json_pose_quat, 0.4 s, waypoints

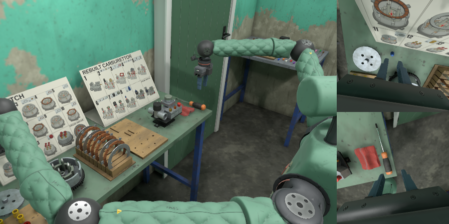R 732 -367 972, 0 0 -100, -2 -100 0, 46. L 946 550 942, 0 0 -100, -4 -100 0, 25. Base. Camera 49 835 1626, 52 -68 -52, -79 -61 2
{"right": {"position": [0.732, -0.367, 0.972], "rotation": [0.001, 1.000, -0.008, 0.001], "gripper": 0.046}, "left": {"position": [0.946, 0.550, 0.942], "rotation": [0.001, 1.000, -0.020, -0.002], "gripper": 0.025}, "base": [0.000, 0.000, 0.000]}

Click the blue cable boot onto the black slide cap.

{"right": {"position": [0.732, -0.367, 0.973], "rotation": [0.000, 1.000, -0.008, 0.001]}, "left": {"position": [0.940, 0.551, 0.856], "rotation": [0.000, 1.000, -0.020, -0.001]}}
